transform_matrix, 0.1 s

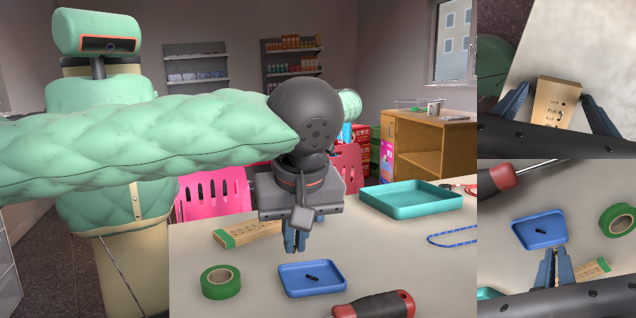R 683 288 65, -34 9 -93, -24 -97 0, 6. L 476 422 14, 2 -8 -100, 98 18 0, 84. Camera 1071 94 301, -93 28 -23, 31 95 -8
right matrix: 0.909 -0.237 -0.344 0.683 -0.220 -0.972 0.086 0.288 -0.355 -0.002 -0.935 0.065; gripper: 0.006
left matrix: -0.177 0.984 0.018 0.476 0.981 0.178 -0.077 0.422 -0.079 0.004 -0.997 0.014; gripper: 0.084

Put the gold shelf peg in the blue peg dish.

right matrix: 0.909 -0.237 -0.344 0.683 -0.221 -0.972 0.086 0.288 -0.355 -0.002 -0.935 0.055; gripper: 0.000
left matrix: -0.177 0.984 0.018 0.476 0.981 0.178 -0.077 0.422 -0.079 0.004 -0.997 0.027
